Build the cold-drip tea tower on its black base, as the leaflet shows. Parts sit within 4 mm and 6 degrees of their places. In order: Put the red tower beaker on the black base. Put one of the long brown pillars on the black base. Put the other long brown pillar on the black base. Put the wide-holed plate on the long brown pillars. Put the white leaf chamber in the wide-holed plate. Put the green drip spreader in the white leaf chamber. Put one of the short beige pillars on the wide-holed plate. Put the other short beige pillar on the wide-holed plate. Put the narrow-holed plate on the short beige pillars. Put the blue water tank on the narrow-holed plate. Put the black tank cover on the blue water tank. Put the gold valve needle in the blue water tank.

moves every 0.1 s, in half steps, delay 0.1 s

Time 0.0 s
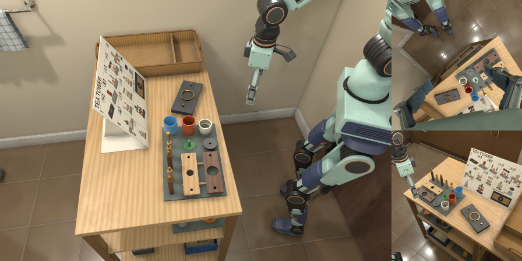C552 R549671418500600500469500405138e624557426

hold
B505502500
B517508500
B529515500
B535518500
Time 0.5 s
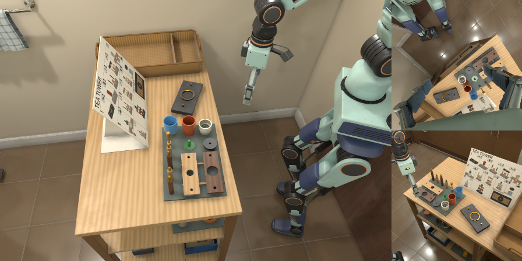C552 R544671418500600500469499405138e621557425

B531516500
B518509500
hold
hold
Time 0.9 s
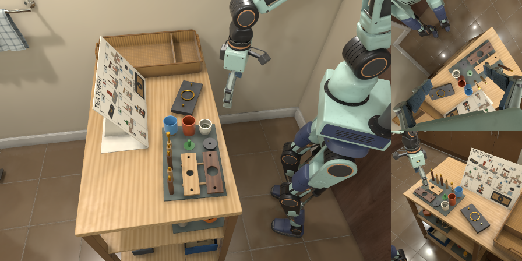C552 R531672416501600500469500405138e607557423

hold
hold
hold
hold
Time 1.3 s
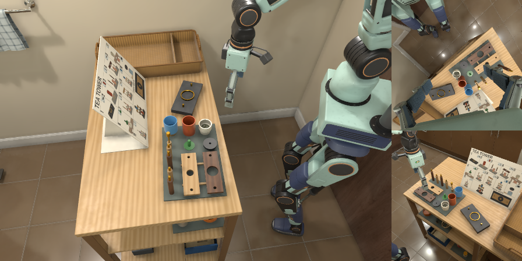C552 R532671416500600500469500405138e607557423

R489512505500500500460
R474528510500500500460
R455548517500500500460
R442562523500500500460
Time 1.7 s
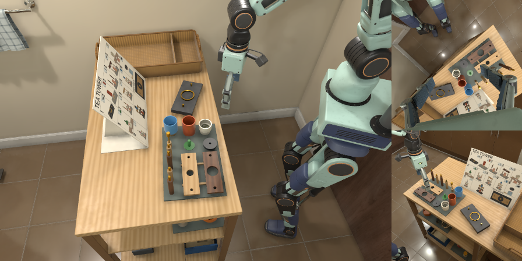C552 R528675417500600500469500405120e604558423

R433572526500500500461
R429576527
R431576526
R431574528
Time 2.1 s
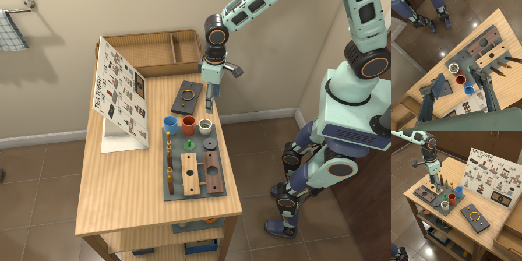C552 R513691423501600500469500405075e585566424

R431574528
R433574526501500504500
R442568523
R455556517
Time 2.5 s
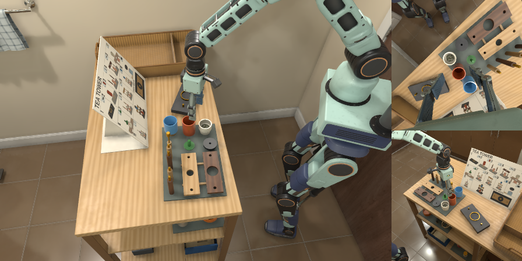C552 R499708429501600500468500405075e568580426

R470540511
R481526507
R492514502
R498506501
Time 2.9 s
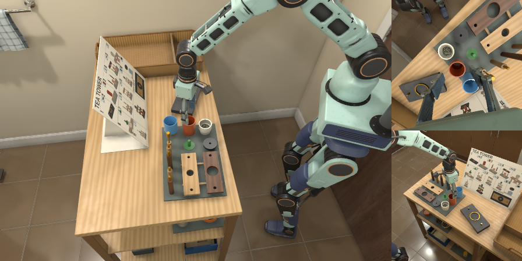C552 R493716431500600500469500405075e560589428

hold
hold
R500508500
R499520498
R499532498
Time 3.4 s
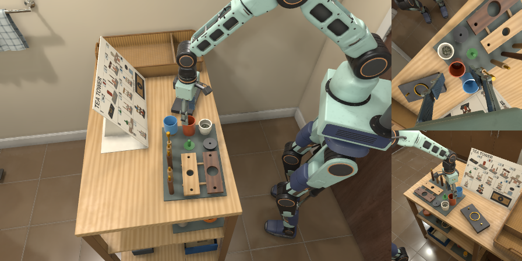C552 R493717431500600500469500405075e560590428

R499538498
R499538498
R498532499
R500524500
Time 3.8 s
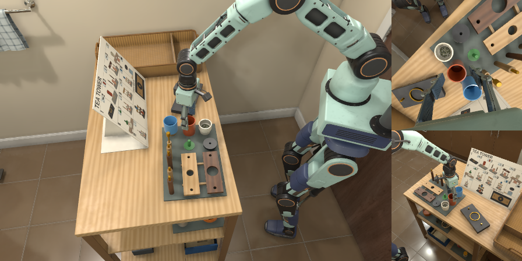C552 R493724431500600500469500405075e557594428

R500516500
R500508500
hold
hold
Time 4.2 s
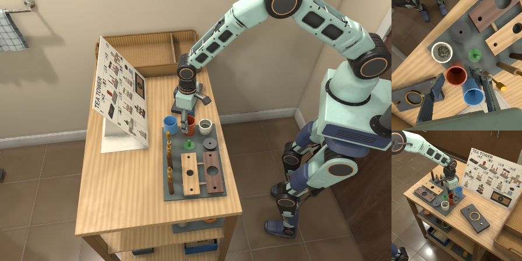C552 R492728431500600500469500405075e555596428

R502500501500500500473
hold
R500500500
hold
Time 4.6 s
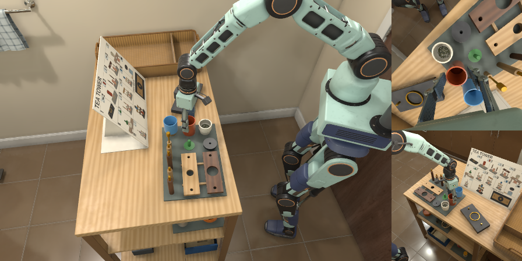C552 R493728431500600500469500405059e555596428

hold
hold
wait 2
R501486502
R499470511
